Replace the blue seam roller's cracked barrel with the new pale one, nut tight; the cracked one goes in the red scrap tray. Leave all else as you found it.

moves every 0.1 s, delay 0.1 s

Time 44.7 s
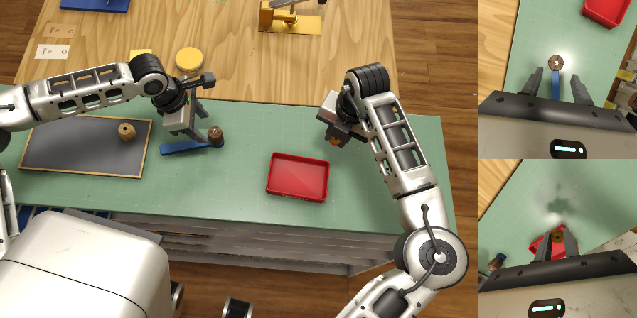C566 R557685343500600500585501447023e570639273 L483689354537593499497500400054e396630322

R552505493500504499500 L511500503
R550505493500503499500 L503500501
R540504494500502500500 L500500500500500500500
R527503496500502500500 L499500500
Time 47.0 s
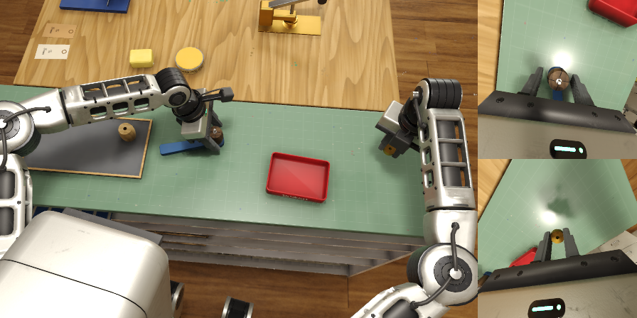C566 R585688339500600500581500442023e576643268 L488703355535594498493500400054e405637325

L500500500500500500460
L500500500500500500460
L500500500500500500461
hold
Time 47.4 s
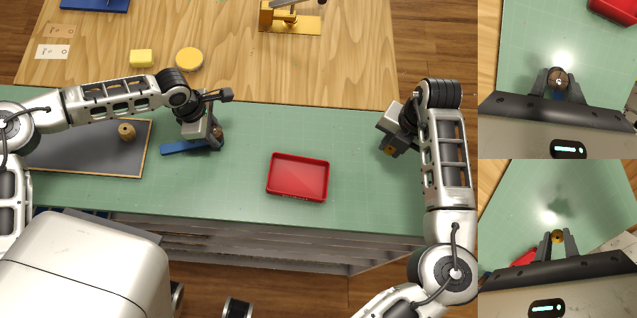C566 R585688339500600500581500442023e576643268 L488703355535594498493500400035e405637325

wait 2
L500494500
L500486500
L500476500
L500469500
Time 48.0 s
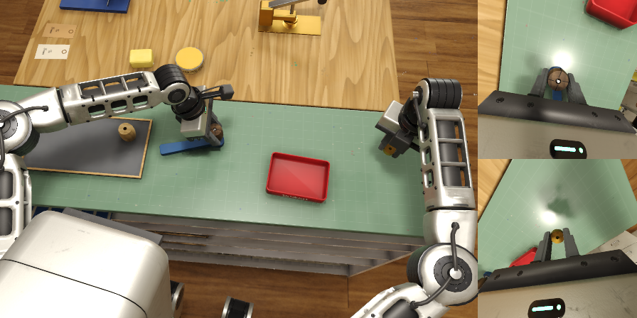C566 R585688339500600500581500442023e576643268 L488697355535594498493500400035e404635325

L500471500e501485495
L500479500e501489496
L500489500
L500497500
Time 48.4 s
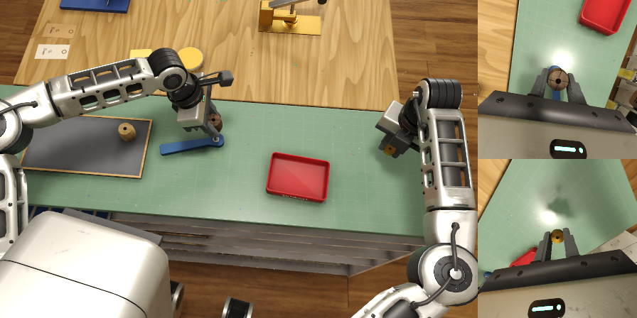C566 R585688339500600500581500442023e576643268 L488688355535594498493500400035e404631323

hold
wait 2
L503494498
L507489496
L518492491
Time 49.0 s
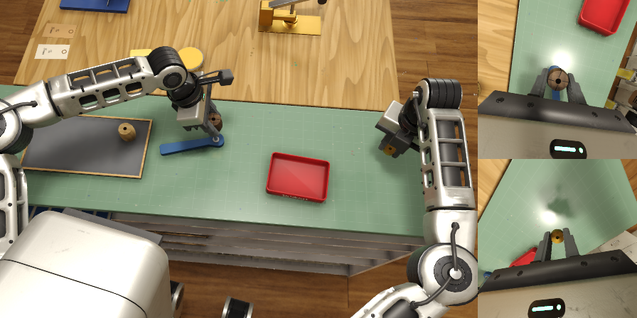C566 R585688339500600500581500442023e576643268 L488686354535594497493500400035e405630323

L529500486
L537505482e530497499
L541506479e534497497
L542508478e535500496
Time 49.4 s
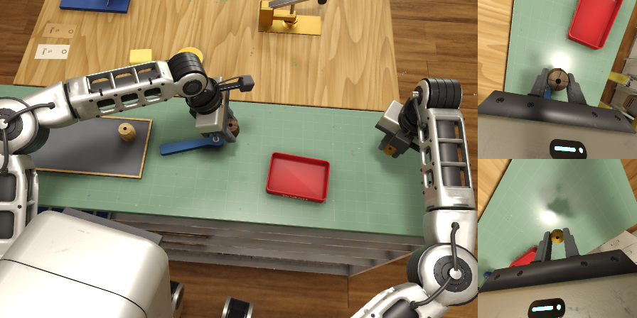C566 R585688339500600500581500442023e576643268 L502686347535594497493500400035e418629322

L541510479e536504496
L541511480e535505494
L541512479e537506492
L541514479
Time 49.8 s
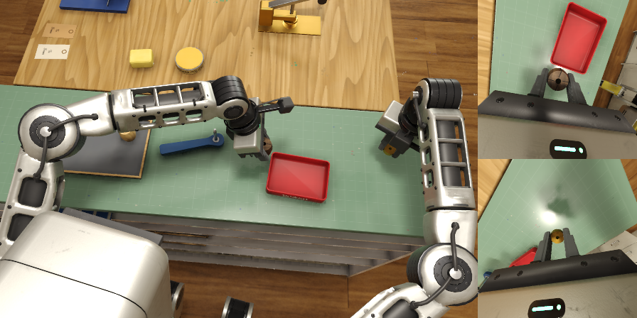C566 R585688339500600500581500442023e576643268 L518690339535594497493500400035e430630320

R500500500 L538513481
L529510485
L519506490
L509503495
